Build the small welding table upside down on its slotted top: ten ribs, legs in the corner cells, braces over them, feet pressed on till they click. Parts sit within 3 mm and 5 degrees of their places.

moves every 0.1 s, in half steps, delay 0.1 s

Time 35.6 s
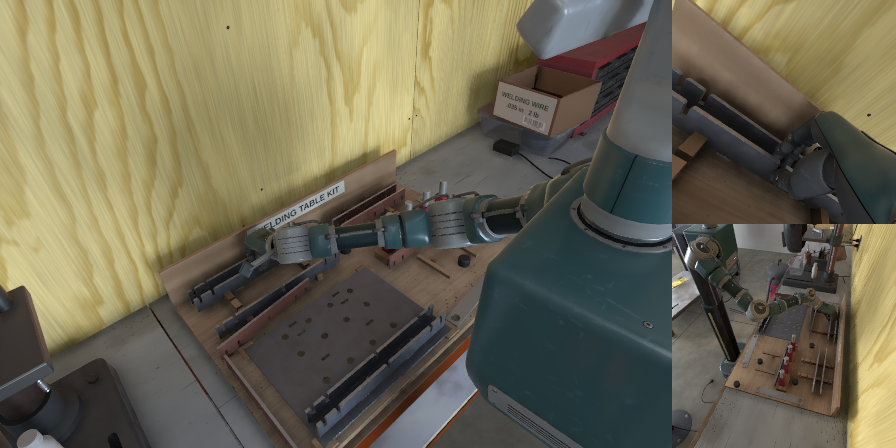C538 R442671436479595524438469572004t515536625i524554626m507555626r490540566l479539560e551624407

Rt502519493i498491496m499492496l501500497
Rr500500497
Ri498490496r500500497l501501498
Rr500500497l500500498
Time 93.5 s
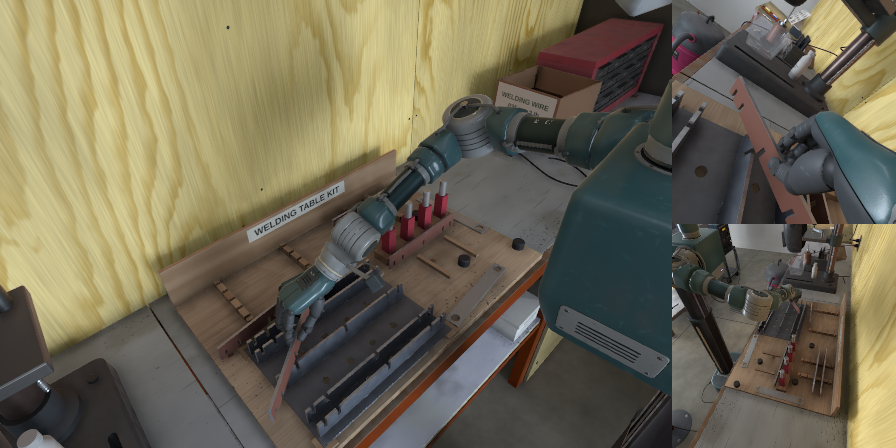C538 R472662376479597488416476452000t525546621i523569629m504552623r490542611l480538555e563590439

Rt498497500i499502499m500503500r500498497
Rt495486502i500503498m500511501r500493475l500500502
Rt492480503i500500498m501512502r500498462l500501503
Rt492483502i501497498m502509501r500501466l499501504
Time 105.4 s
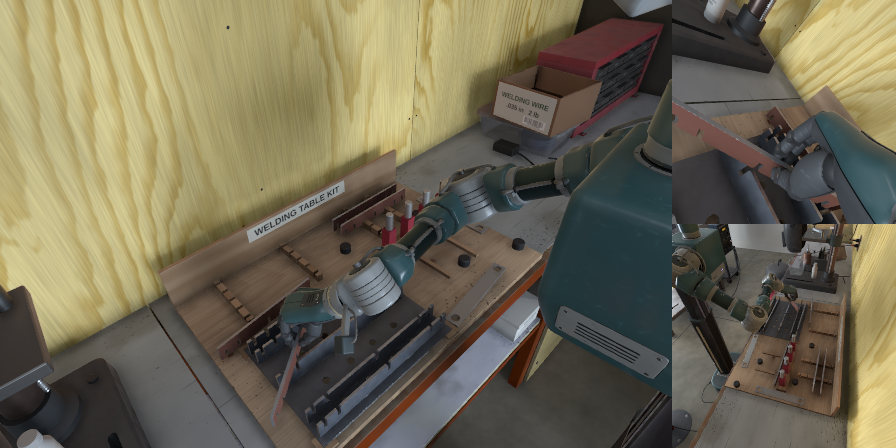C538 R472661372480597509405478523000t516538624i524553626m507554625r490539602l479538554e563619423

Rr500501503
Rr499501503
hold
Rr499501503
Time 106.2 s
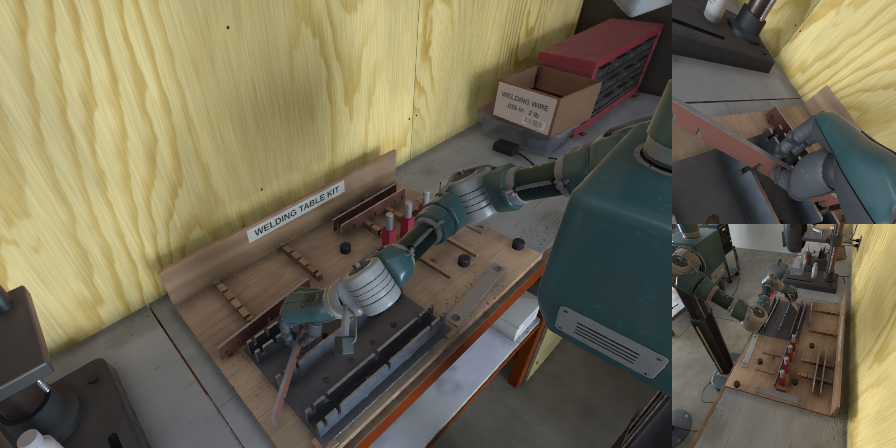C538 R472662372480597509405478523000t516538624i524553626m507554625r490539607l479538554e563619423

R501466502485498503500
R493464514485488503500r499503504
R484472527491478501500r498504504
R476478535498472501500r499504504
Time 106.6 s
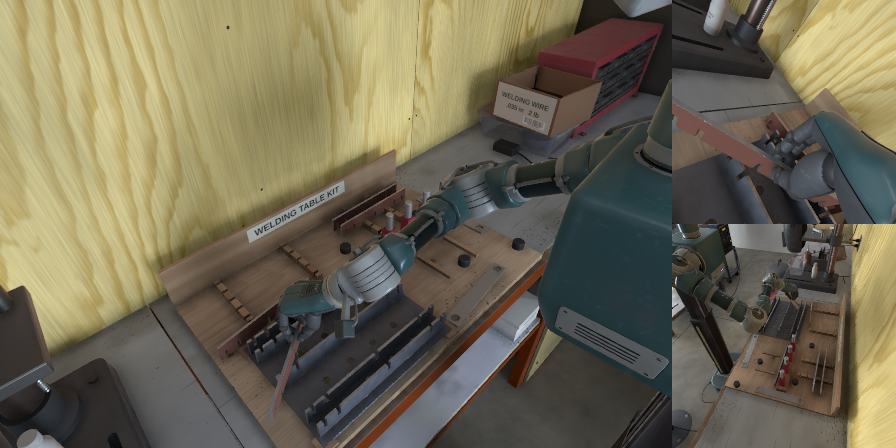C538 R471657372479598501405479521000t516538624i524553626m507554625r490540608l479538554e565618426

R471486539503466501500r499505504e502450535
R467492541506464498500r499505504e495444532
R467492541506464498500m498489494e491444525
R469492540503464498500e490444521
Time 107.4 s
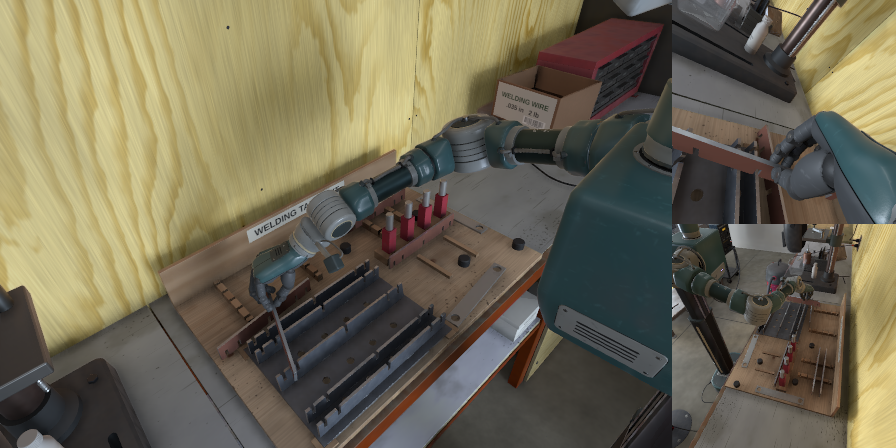C538 R457653391482598496407481468000t515539624i524553625m506555626r489543612l479538554e561593436

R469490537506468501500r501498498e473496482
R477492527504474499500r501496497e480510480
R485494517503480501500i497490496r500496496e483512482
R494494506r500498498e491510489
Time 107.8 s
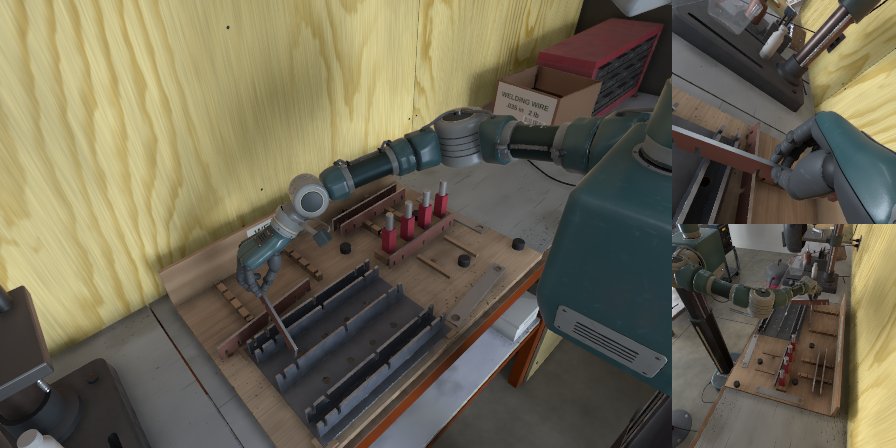C538 R451652399483598496415483450000t515539624i524553626m506555626r490541609l479538554e557593433

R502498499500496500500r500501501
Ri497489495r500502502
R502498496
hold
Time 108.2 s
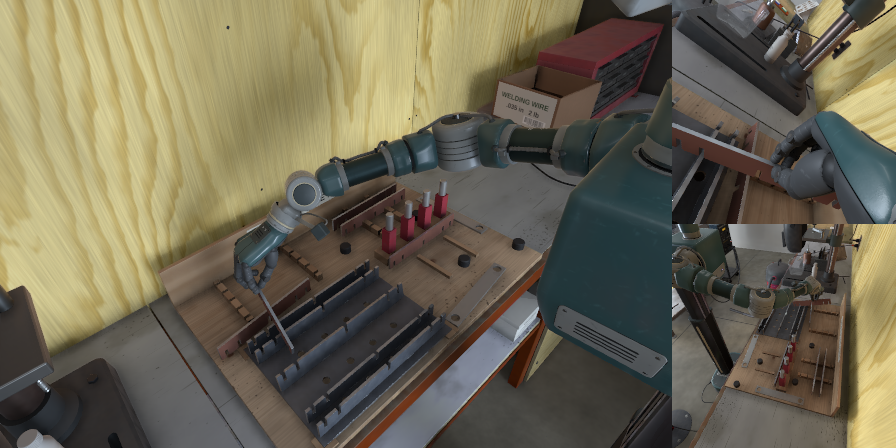C538 R450652400483598495417483446000t516539624i524554626m506555626r490540609l479538554e557594432

R501500497499500498500
R502502499496500498500
R501502502493502497500
R501502504493502497500
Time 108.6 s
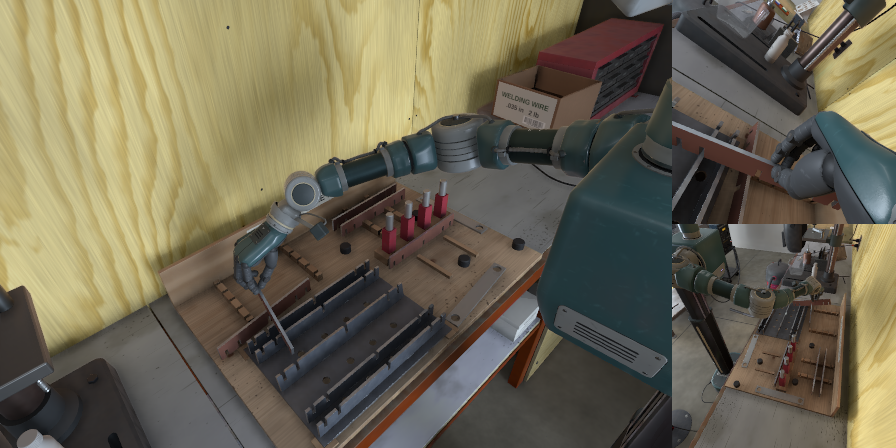C538 R450652400484599494417483446000t516540624i523554626m506555626r490540609l479538554e556595432

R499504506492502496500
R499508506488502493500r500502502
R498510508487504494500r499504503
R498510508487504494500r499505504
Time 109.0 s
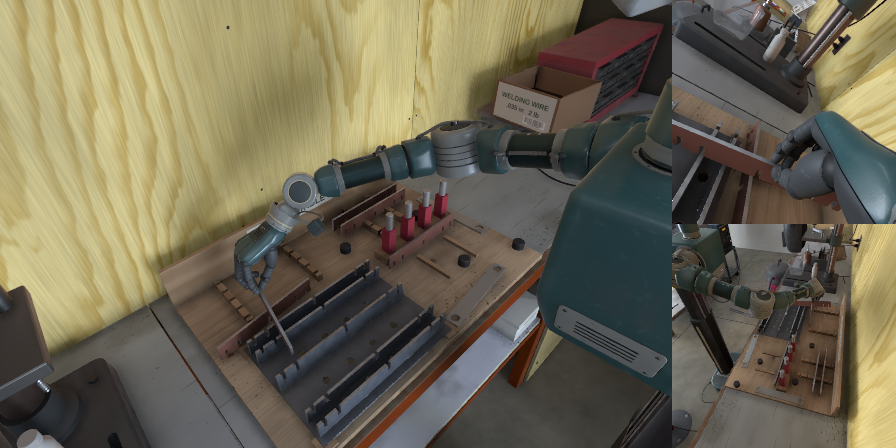C538 R450654401487598487416483449000t516540624i523554626m506555626r490541609l479538554e556597430

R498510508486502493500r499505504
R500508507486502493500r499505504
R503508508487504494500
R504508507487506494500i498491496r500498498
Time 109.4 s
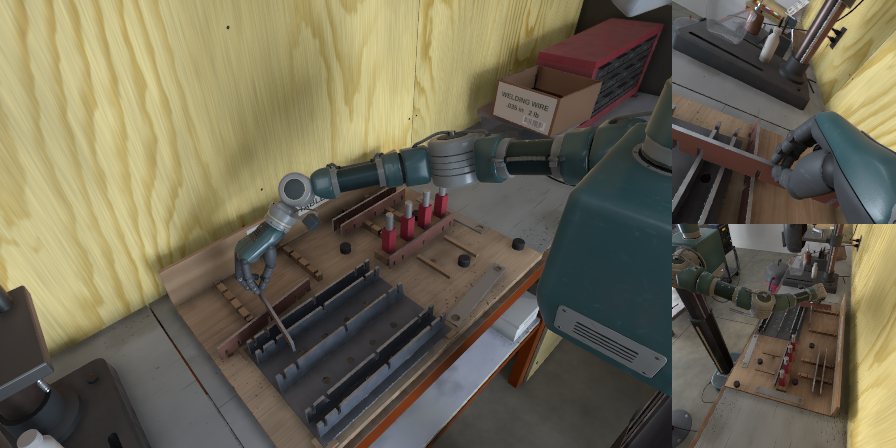C538 R449657403492597476414482453000t516545622i523552625m506553625r489545613l479538554e553601426

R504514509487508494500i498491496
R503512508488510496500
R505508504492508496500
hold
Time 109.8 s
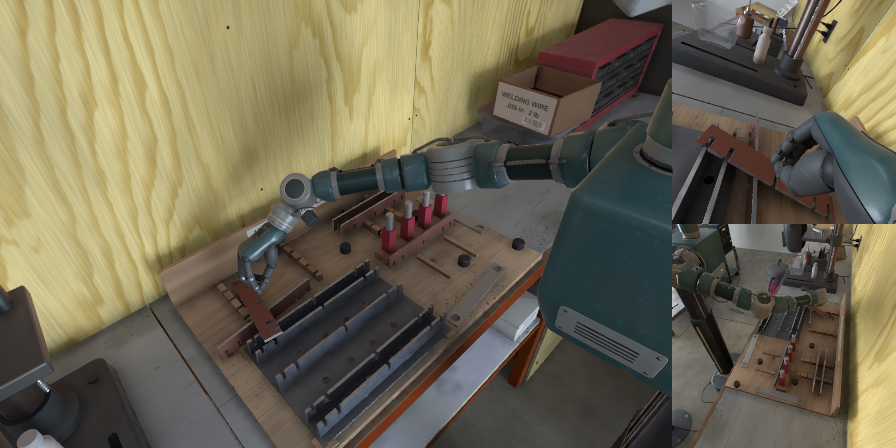C538 R450659405494595468411481459000t516546621i523553625m505550623r489542610l479538554e553603424

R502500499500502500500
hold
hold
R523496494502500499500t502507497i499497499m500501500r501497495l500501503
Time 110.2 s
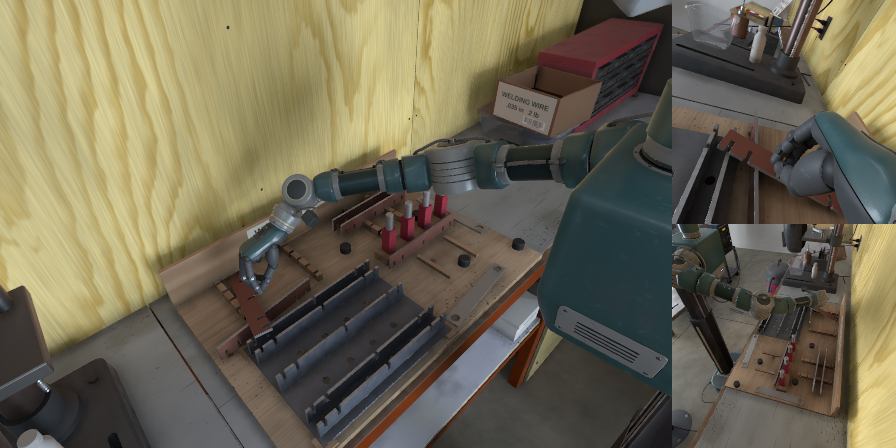C538 R450659406494594467410481462000t516546621i523553625m505550623r489542610l479538554e554604425

R544492490504500499500t499490503i501504501m501507502r502494468l500501504
R561488491504502499500r501498460l500501504
R567488489506502498500l500501503
R577494485511502498500m500501500
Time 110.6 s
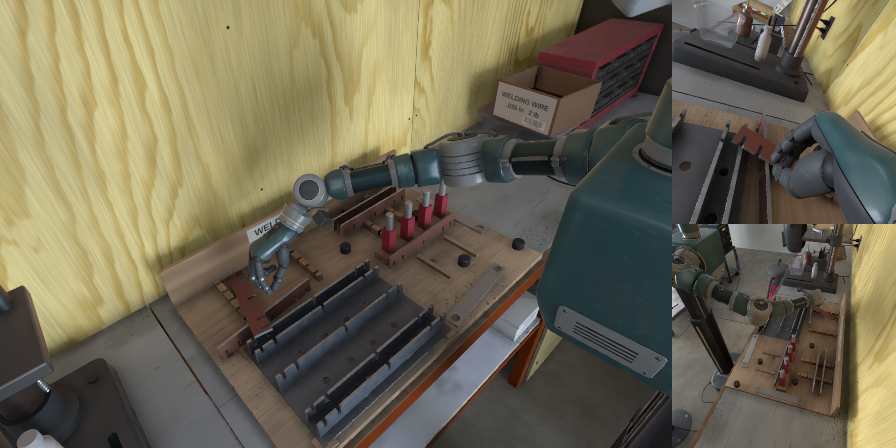C538 R460658404494595469409482462003t515538624i524556626m506556625r491537573l479539558e566603436

R584498482517502496500t500500501r500502496l500500501e563460554
R590498481521504496500r500502497
R593498481521504496500t500501500r500500499
R595500480521504496500r500500499
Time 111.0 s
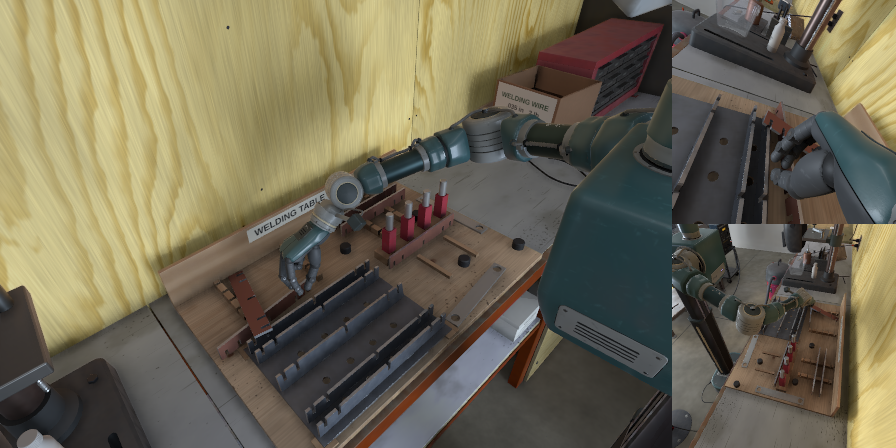C538 R478657402495598482408489462004t515537625i524557626m506557625r490540567l479539560e579593447

R592504480523504494500
R583514481520504494500
R567526482516504494500
R542536487
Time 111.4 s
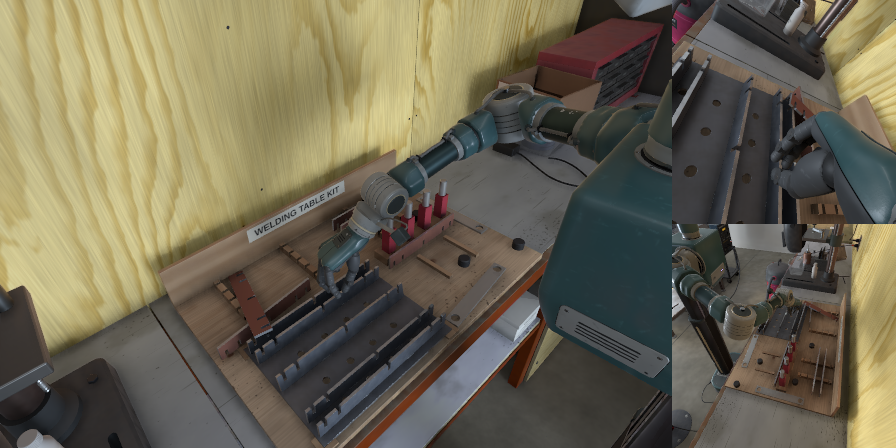C538 R495659400498600496407496464004t515538624i524557626m506557625r490540566l479539560e587590451

R519538489503500498500
R506526494
hold
hold
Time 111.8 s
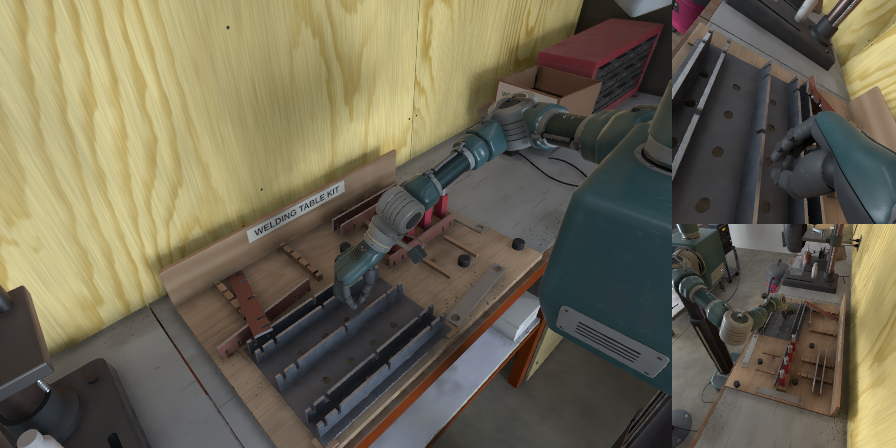C538 R501666398499600500406499465004t515538624i524557626m506557625r490540566l479539560e590594451

hold
R498512497
R498524497
R501524494
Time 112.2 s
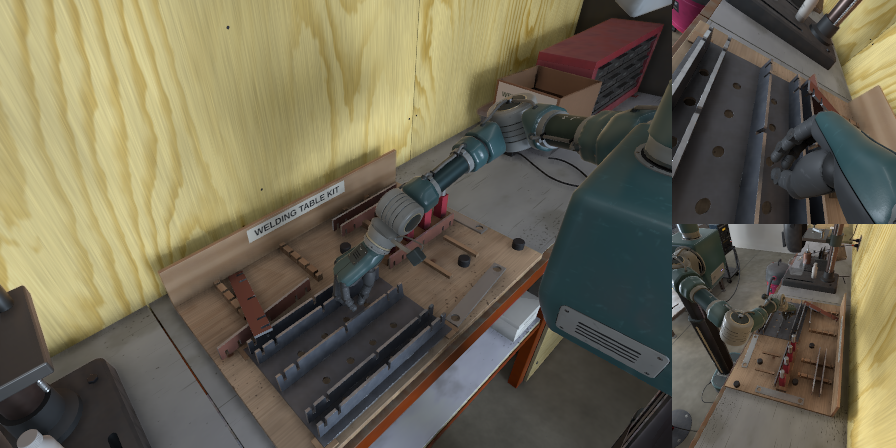C538 R501668398499600500406499465004t515538624i524557626m506557625r490540566l479539560e590595451

R503516491
R505508489
R505502489
R506500491
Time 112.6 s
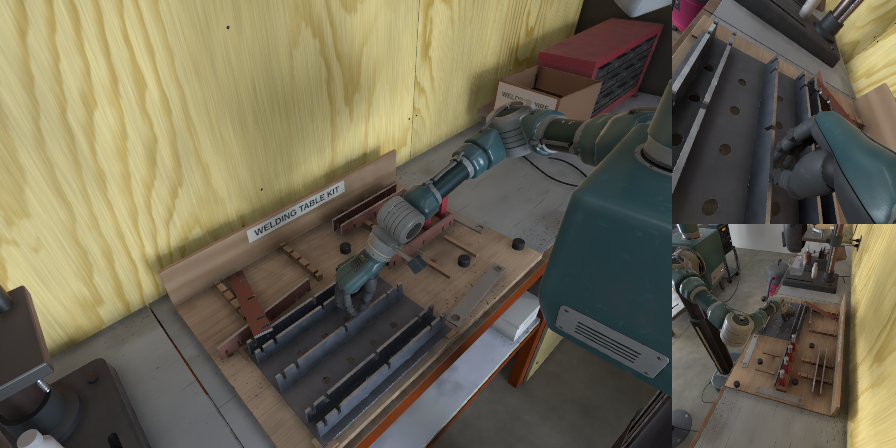C538 R502671397499600500406499465004t515538624i524557626m506557625r490540566l479539560e590597450

R506500491
hold
hold
hold
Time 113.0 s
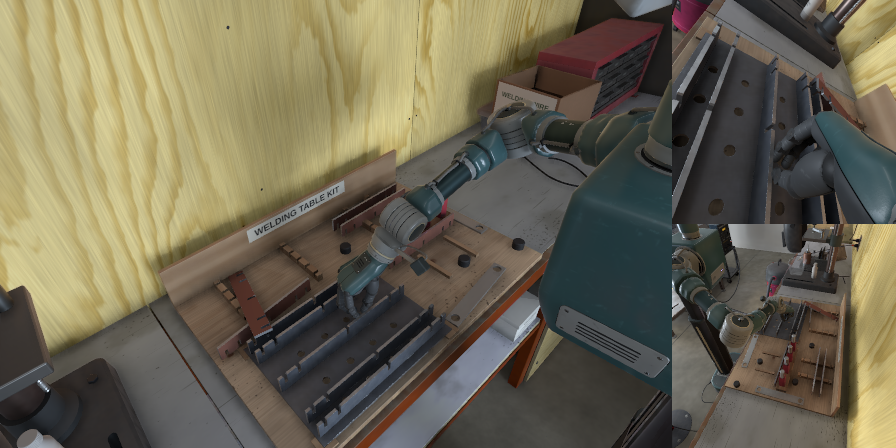C538 R503671396499600500407499465004t515538624i524557626m506557625r490540566l479539560e590598450

hold
hold
hold
R500478500501504502500t500496500i500504499m500504500
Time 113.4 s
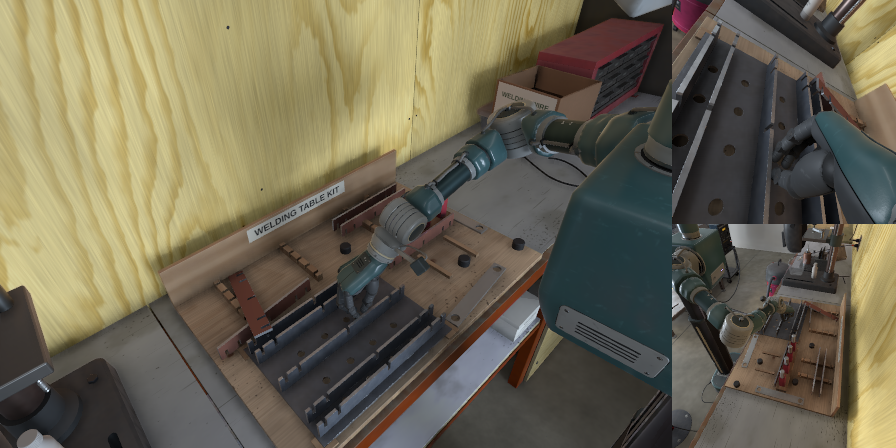C538 R503671396499600500406499465004t515538624i524557626m506557625r490540566l479539560e590598450

R500458507499508503500
R498460540499518506500e528478513
R495476573499528506500t500498500
R495488590498532508500
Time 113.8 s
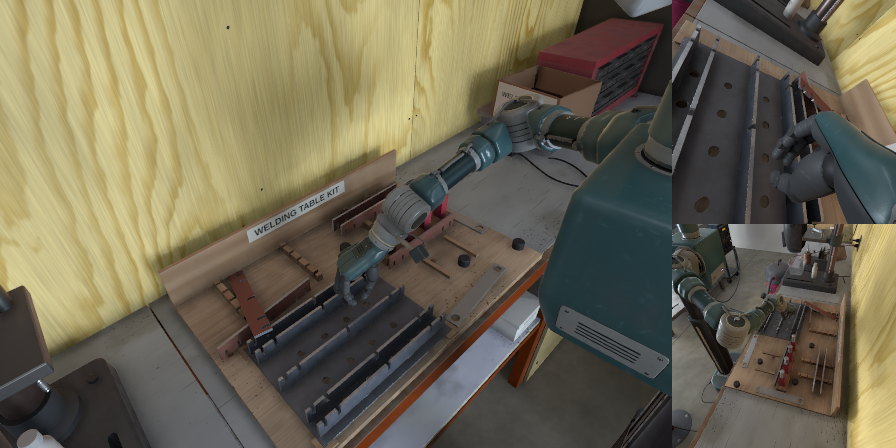C538 R502664405496600499403496477012t515534624i524560625m506561625r490540566l479539560e596595452

R495494594498534508500
R498496595500534507500
R500496594501534509500
R500496594501534509500
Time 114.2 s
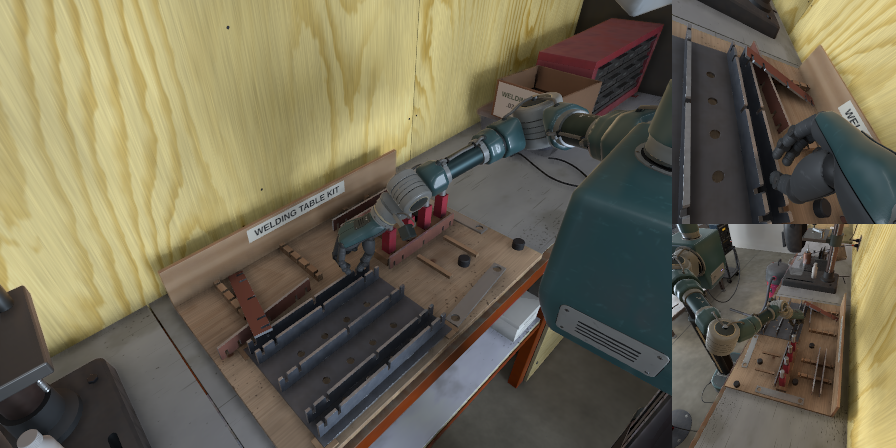C538 R501663423490600500400490499012t515533624i524561625m506561625r490540566l479539560e603596453

R504496593501534509500
R507496594504534509500e531504499
R510496592504534509500
R513494592503534508500
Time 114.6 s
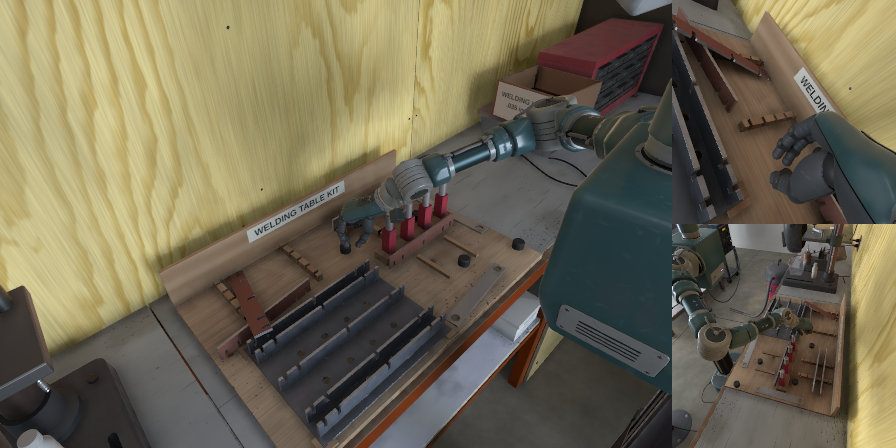C538 R502662444484599504404484523012t515533624i524561625m506561625r490540566l479539560e611597453

R518496592503534508500
R522494591506536508500
R527496588506534508500
R533494586506534508500e522504497
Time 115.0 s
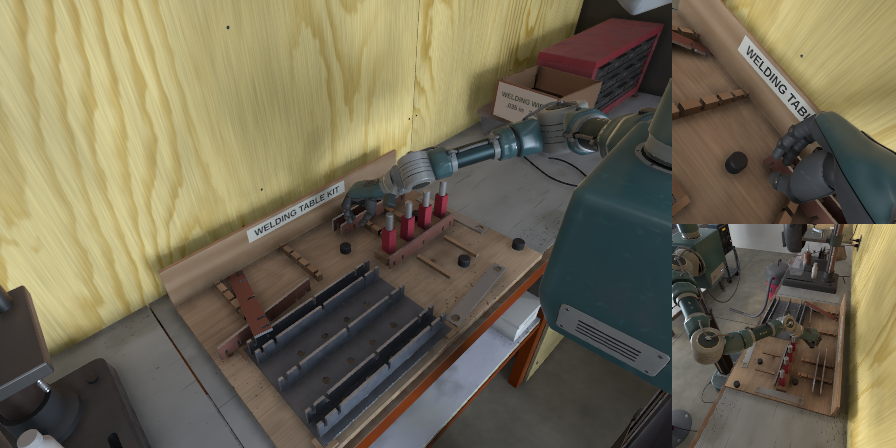C538 R505661465480597511415477547012t515533624i524561625m506561625r490540566l479539560e616599452

R539494584507534507500
R545494578506534506500
R548500569506532506500
R538508549505526504500
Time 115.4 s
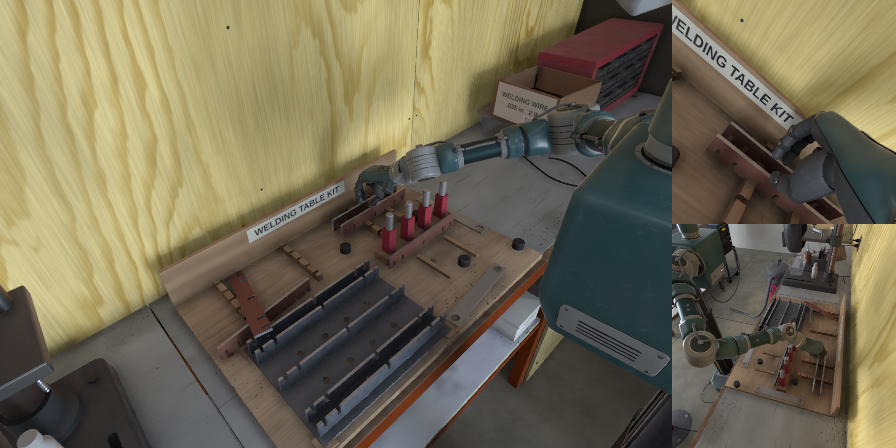C538 R515660486479596520432471567012t515533624i524561625m506561625r490540566l479539560e623601451

R523518528504518502500
R509514511
R502504499503502501500
hold
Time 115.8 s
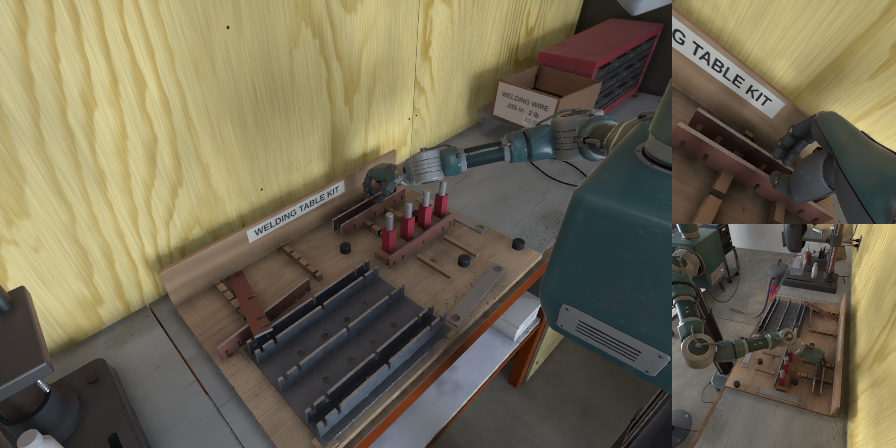C538 R518663490479595524438469572012t515533624i524561625m506561625r490540566l479539560e624603450

hold
R502512496
R502524496
R499528496
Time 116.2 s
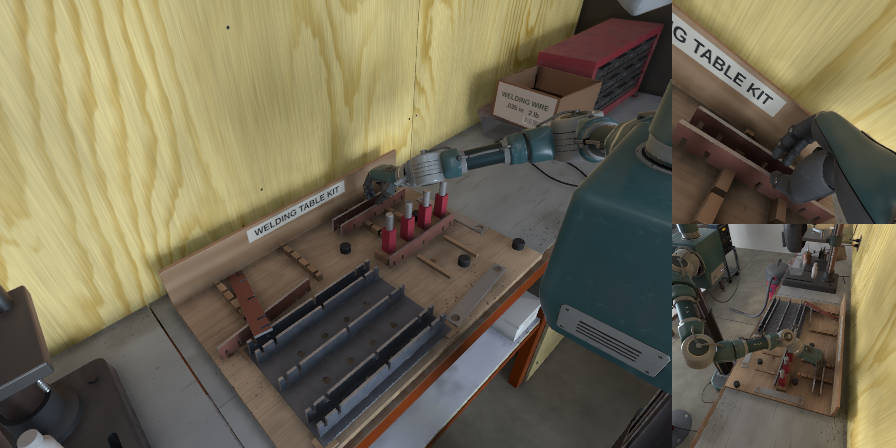C538 R519665490479595524438468572012t515533624i524561625m506561625r490540566l479539560e624604449

R501524497500502500500
R499522496
R499520496e493504500
R501512497e496500501
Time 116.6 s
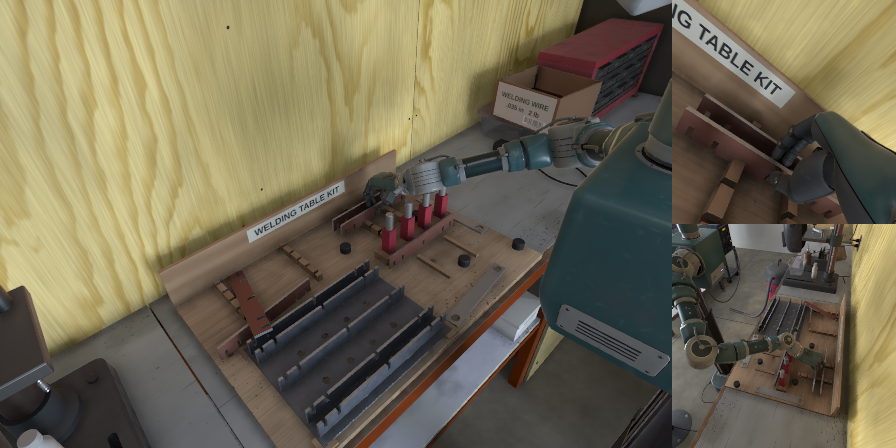C538 R519670489479595524439468572012t515533624i524561625m506561625r490540566l479539560e623607448

hold
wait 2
Rt500505500i500496500m500495500
hold
Rt500505500i499496500m500495500
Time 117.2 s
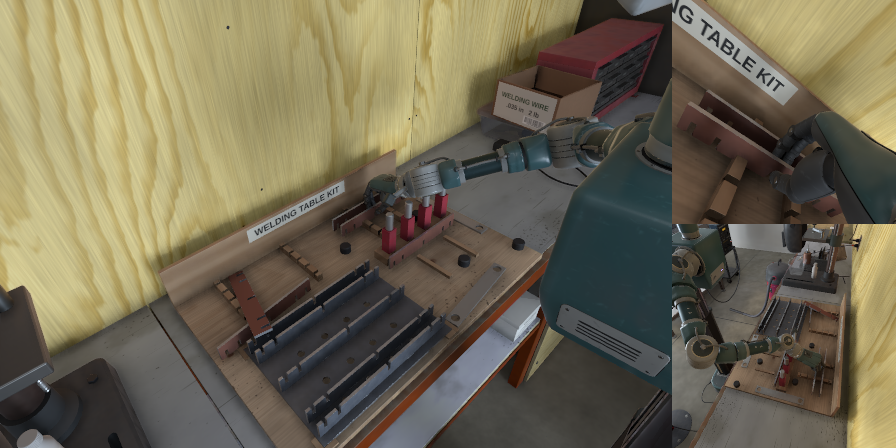C538 R519671489479595524439468572008t515536625i524559625m506558625r490540566l479539560e622607448

Rt500505500i499496500m500499500
Rt500500499i500498501
Rt501509497i499497499m500495498r500500499l500500499
Rt502517493i498493496m499491495r500500497l500500497
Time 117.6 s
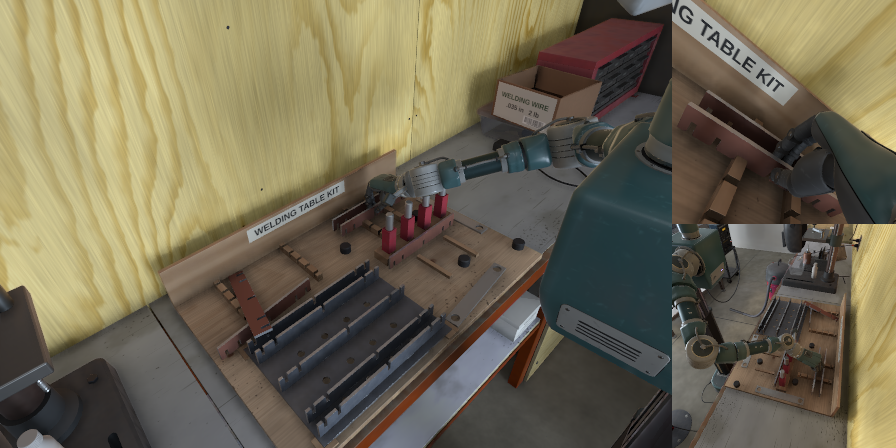C538 R519671489479595524439468572004t515537625i524557626m506557626r490540566l479539560e622607448

Rt503523490i498490495m499489494
Rt503522491r500500497l501500497
Rr500500497
Rt503520492r500500497l501501498
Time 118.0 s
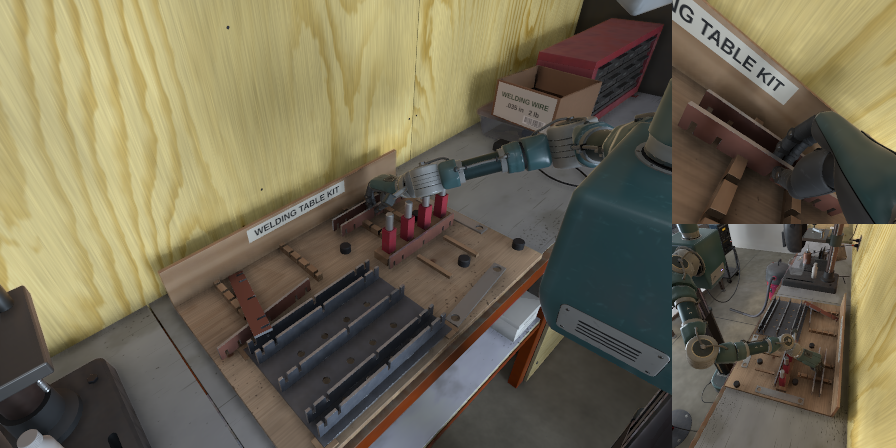C538 R519671489480595524438469572001t515540624i524556625m506556625r491540563l479539557e622607448

Rr500500497l500500498
hold
Rr499500497l500500498
hold
R499496498
Rr500501499l500501499
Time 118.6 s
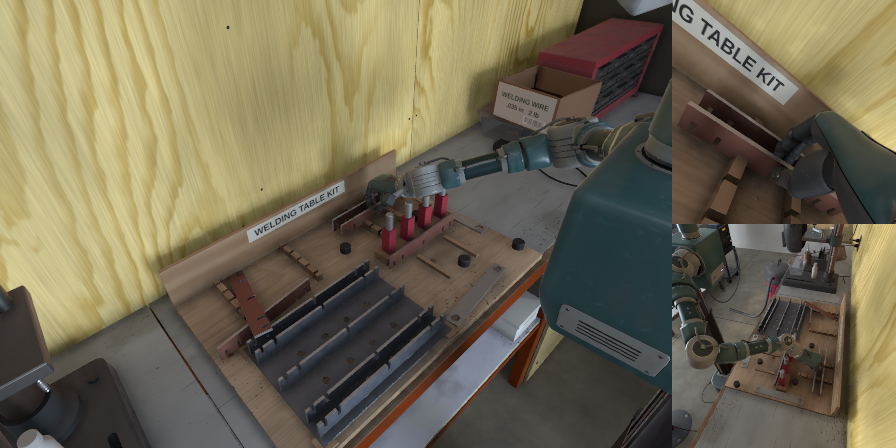C538 R519671489480595524438469572001t515540624i524555625m506556625r490539558l479540553e622607448

R498496497
hold
Rt502521491r500502499l500501499
Rl501499502
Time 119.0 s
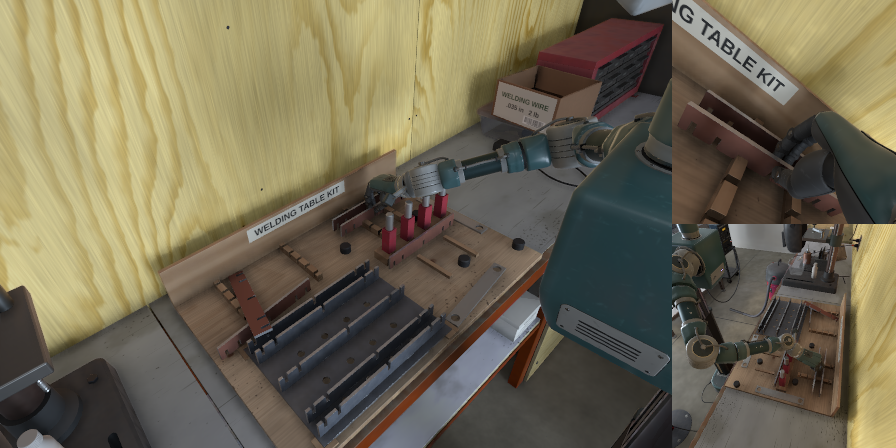C538 R519671489480595524438469572001t515540624i524555625m506556625r490540557l478541552e622607448

hold
hold
Rl501498501
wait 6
R501472497
R501448497500498500500
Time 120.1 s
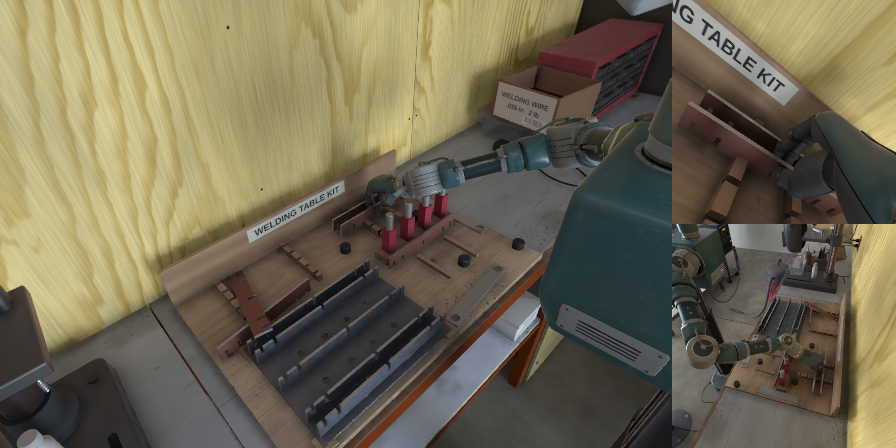C538 R519671489480595524438469572001t515540624i524555625m506556625r490542557l479538554e622607448

R499428498500494500500
R501422494500488500500
R502416489499478498500
R501414480499470498500e526438514
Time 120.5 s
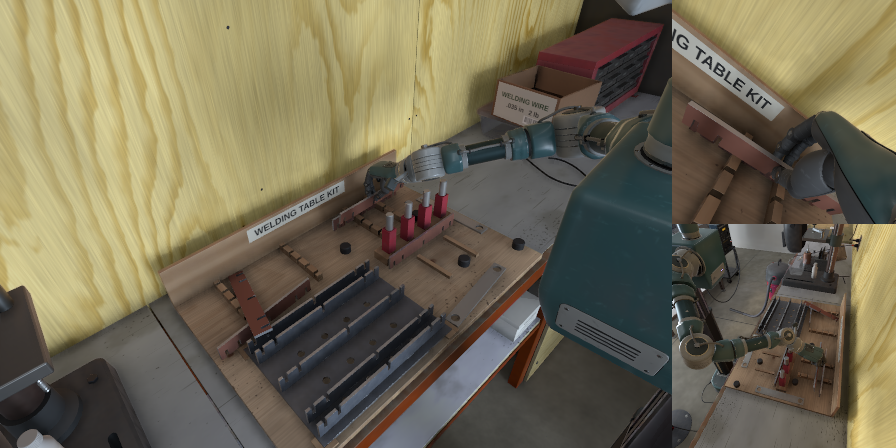C538 R518659489479595523435469570001t515540624i524555625m506555625r490542557l479538554e626601450

R502418467499464498500
R505426453498464497500
R505438439498464497500
R505450427498464497500
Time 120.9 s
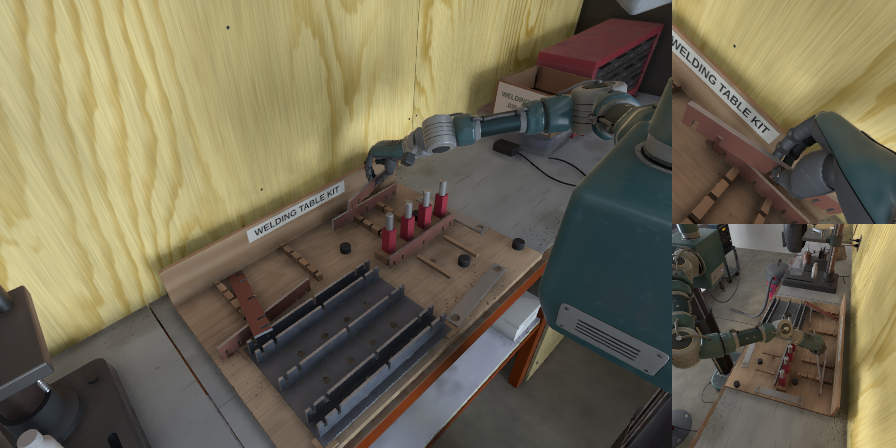C538 R519642483476596516420471552001t515540624i524555625m506555625r490542557l479538554e632589452

R507462421498464497500
R507472416498464497500
R506482415498464497500
R506490412497464495500
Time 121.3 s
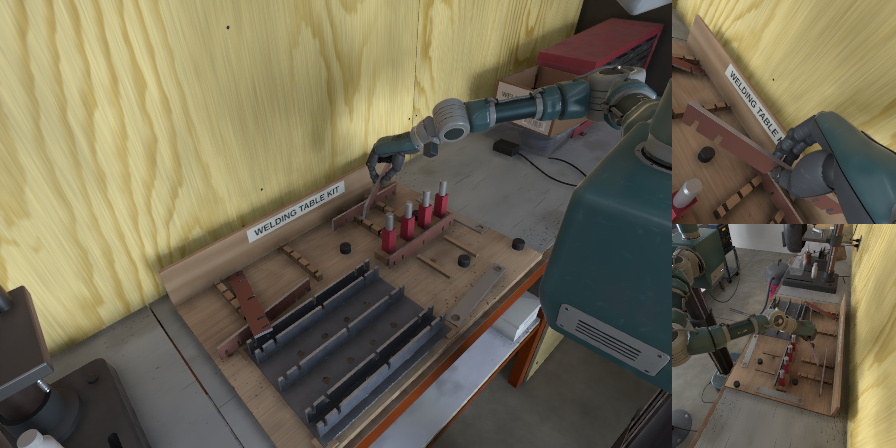C538 R521634467475596509408473529001t515540624i524555625m506555625r490542557l479538554e637583452

R506492412499464496500
R506494412499464496500e501484502
R506494412499464496500
R506496412499464496500
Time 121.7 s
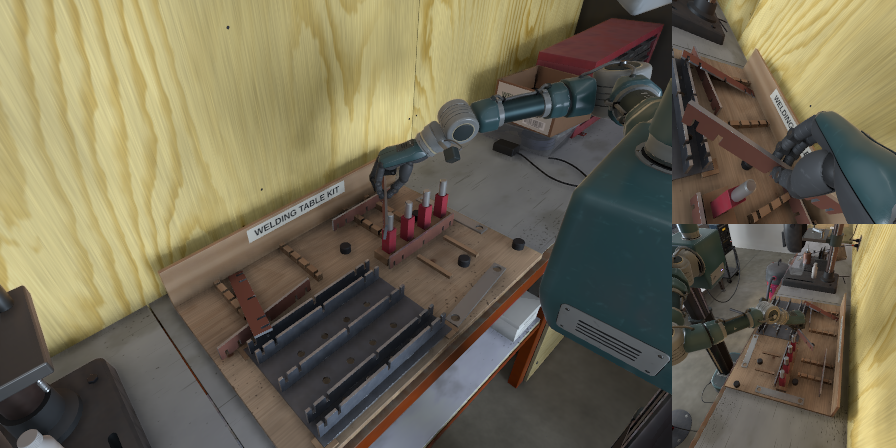C538 R522633449477597502403477504001t515540624i524555625m506555625r490542557l479538554e638580452

R505500410499464496500
R505506413499464496500
R506516415499464496500
R505528417501464497500
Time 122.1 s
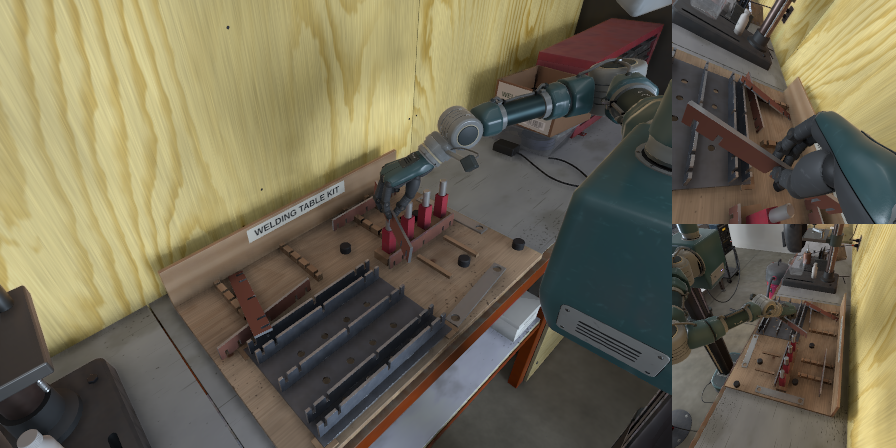C538 R524634430480598496405480478001t515540624i524555625m506555625r490542557l479538554e636580453

R503542426501464497500
R504554437502464496500
R502562453502466496500e464522504
R502566467502468496500
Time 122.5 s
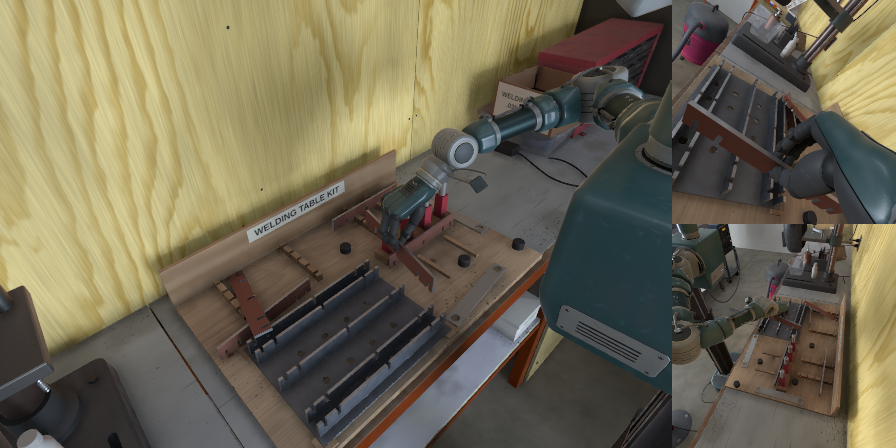C538 R525643415485599493413483453001t515540624i524555625m506555625r490542557l479538554e629584454

R501558480501474497500
R501542490502480499500
R499520496
R501502497500496500500
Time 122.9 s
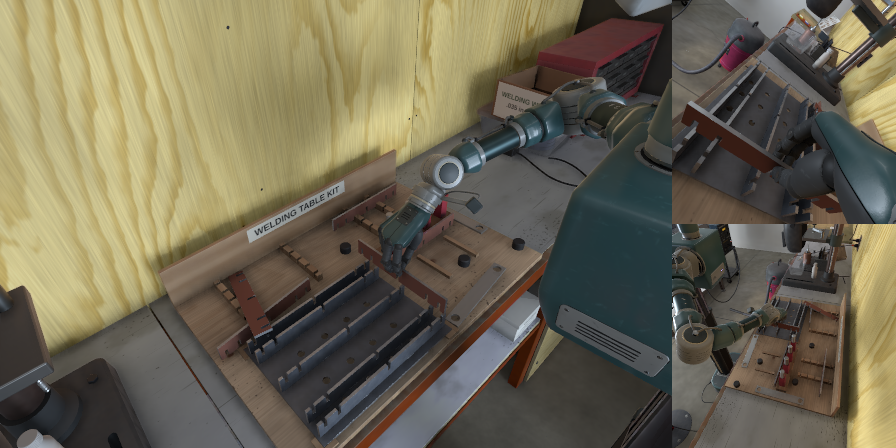C538 R525656411488599491424485437001t515540624i524555625m506555625r490542557l479538554e623590454

R501496497
hold
hold
hold
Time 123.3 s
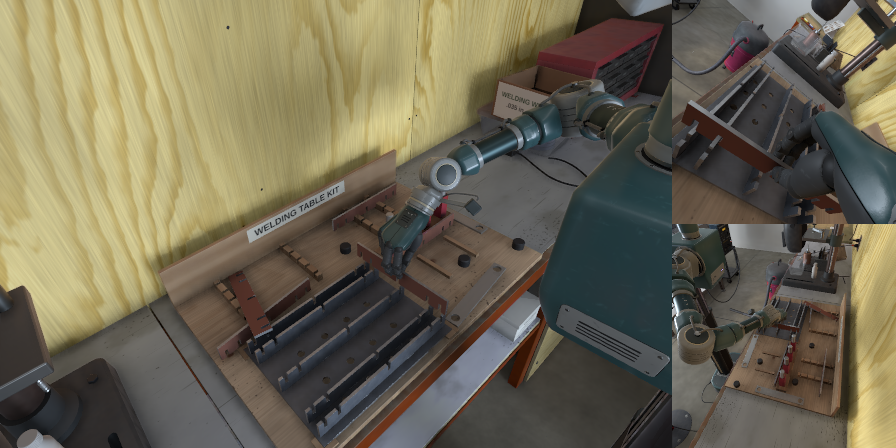C538 R525657411488599491425485435001t515540624i524555625m506555625r490542557l479538554e622591454

R501496497
hold
R501498497
hold
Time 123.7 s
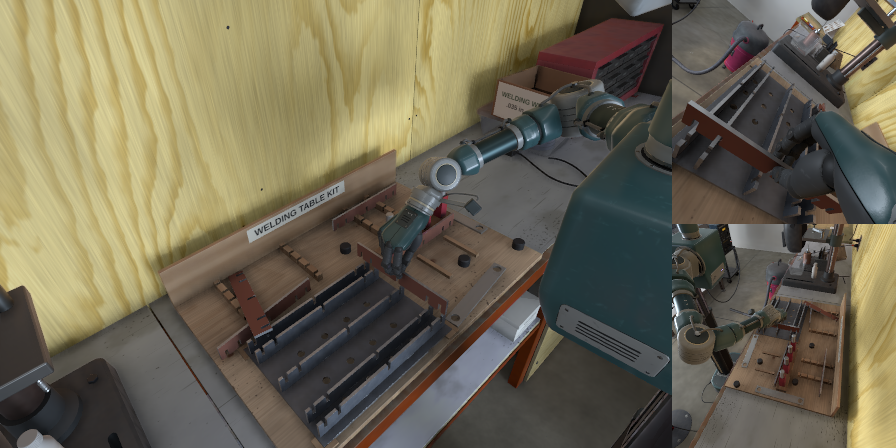C538 R525657411488599491425485435001t515540624i524555625m506555625r490542557l479538554e622590454

hold
hold
R500504493503492498500
R498512489505486497500
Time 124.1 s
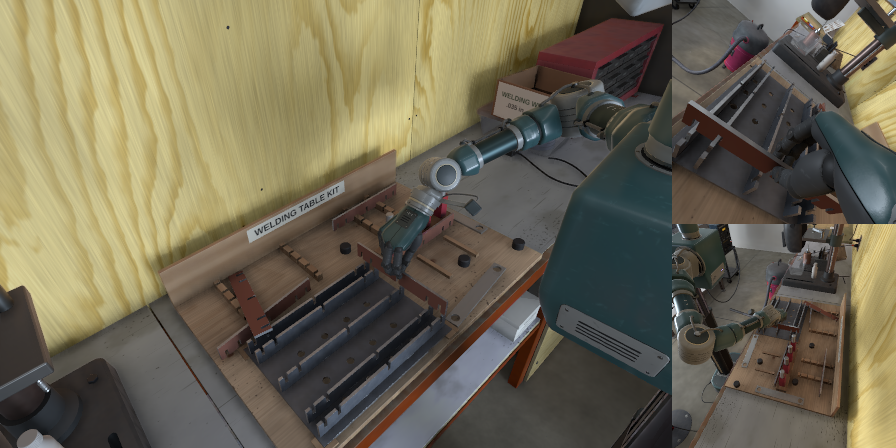C538 R525657411489599491425485435001t515540624i524555625m506555625r490542557l479538554e622591454

R496514491505490497500
R498510494
R501510497
R502514496
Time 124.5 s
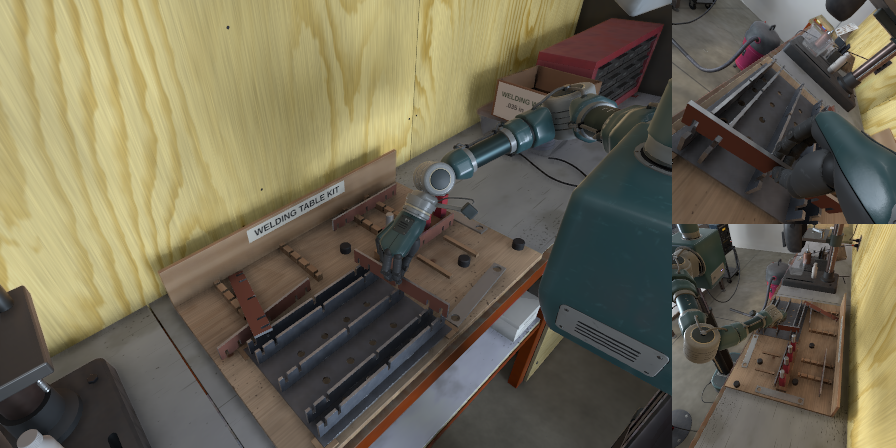C538 R525660410491599493429489430001t515540624i524555625m506555625r490542557l479538554e619592454

R501518497
R501520497
R499516496
R499512496
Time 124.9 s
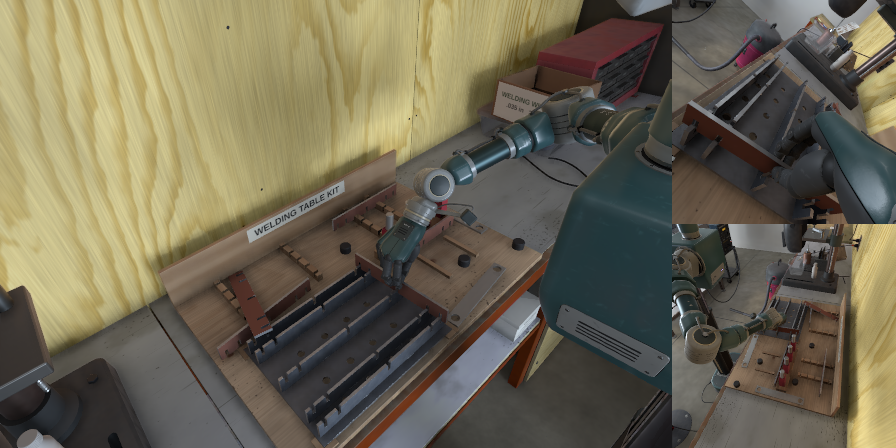C538 R525665410491599493429489430001t515540624i524555625m506555625r490542557l479538554e619595453

hold
hold
hold
R501500497t501516493i499493497m499493496
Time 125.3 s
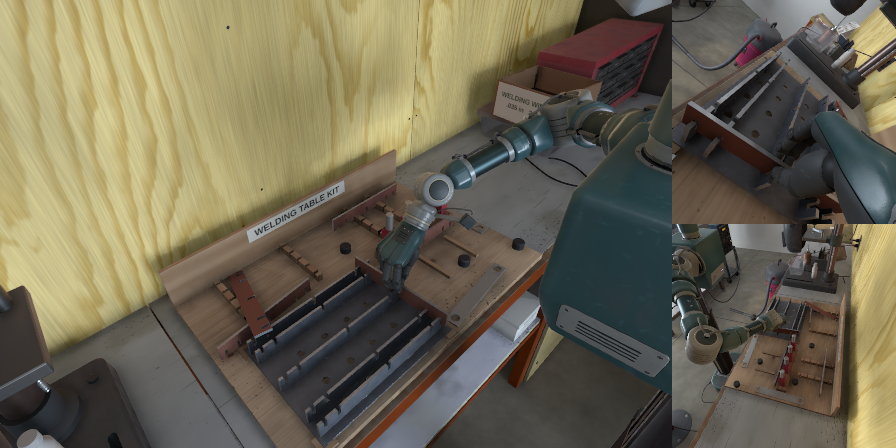C538 R525667410491599493429488430001t515539624i524555625m506555625r490542557l479538554e618595453

Rt500506498i500498499m500497499
Rt500499500i500501500m500501500
Rt500499500i500501500m500501500
Rt500499500i500502500m500502500
Rt500499500
hold
R501498497
R499498498t500499500i500499500
R492498506
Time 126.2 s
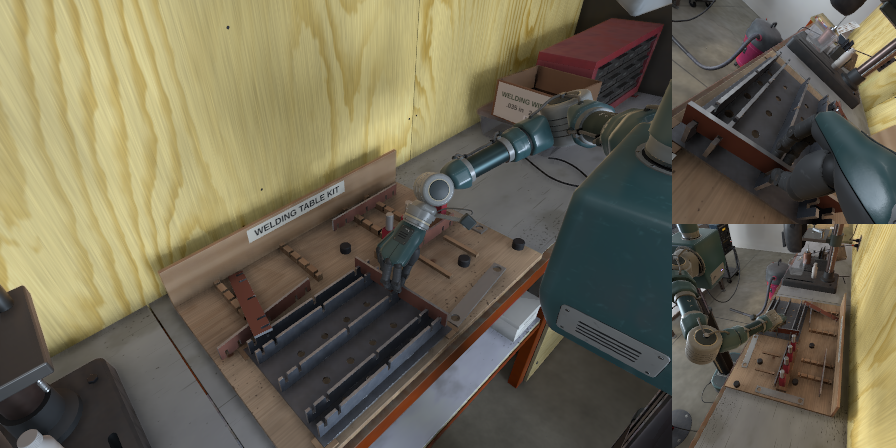C538 R525667410491599493429489430006t515537624i524558625m506558625r490542557l479538554e618595453

R483498511e487498502
R480500513e484498501
R482502512r500500501
R490502507t500499500i499501500r500499502l500500501
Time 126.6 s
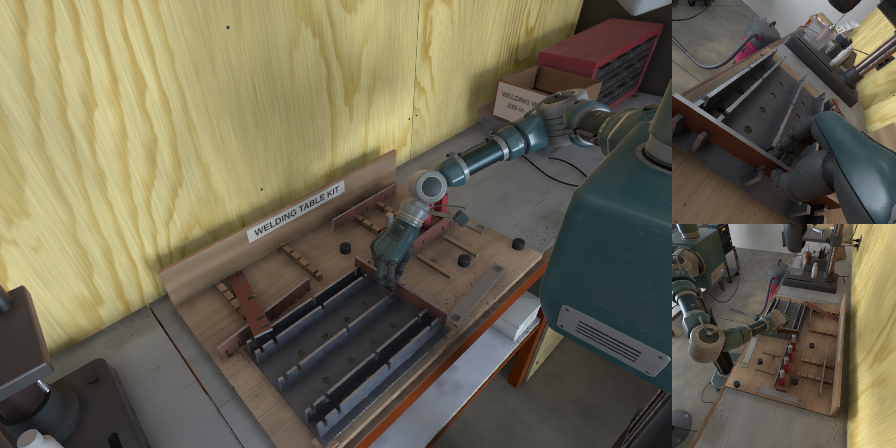C538 R521667413491599493429489430007t515536624i524557625m506558625r490542557l479538554e615595453

hold
Rl500500501
Rm500501500r500500503l500501502
R501500497499502498500t501502500i500499500m500498500r500499508l500501505
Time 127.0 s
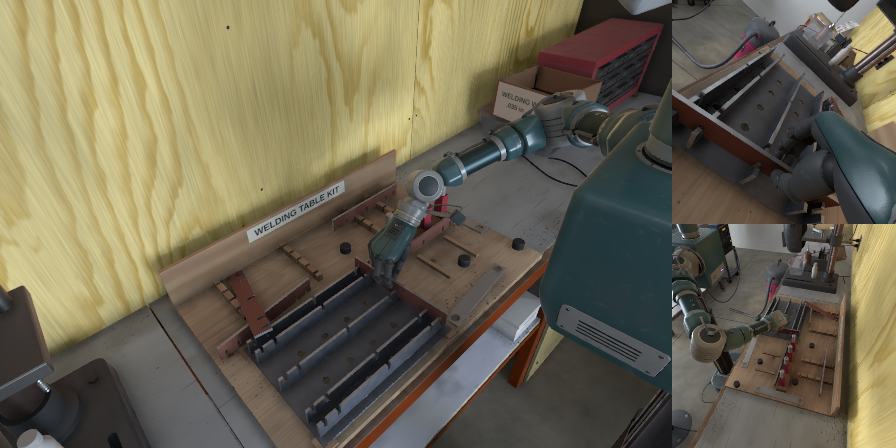C538 R521667413491599493429489430008t514535624i523558625m506558625r490541559l479538555e615595453

Rt501504500i500497500m500496500
Rm500496500
R501498494t500500501i500497500
Rt500501500i500501501m500499500
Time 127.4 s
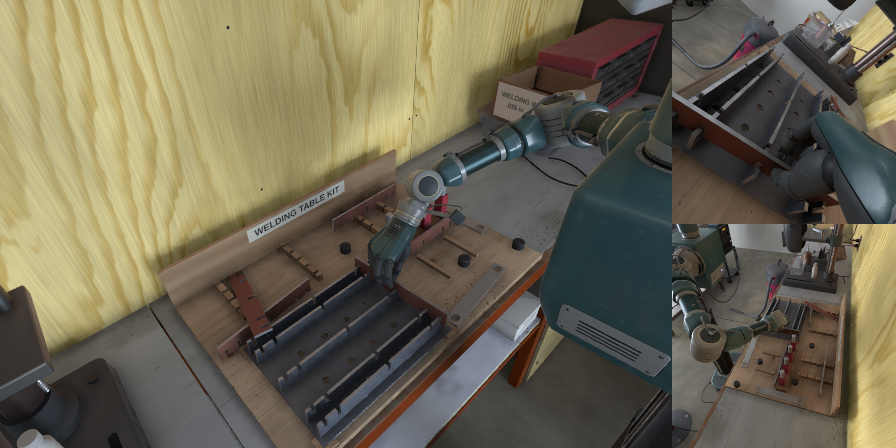C538 R521667413492599492428489431004t515537625i524556625m506556626r490540566l479539560e615595453

R501500497t501510497i499498499m500496498r500500498l500500499
Rt502519492i499493497m500493496r500500497l501500497
Rt503523490i498491496m499490494
Rt503521491r500500497l501501497
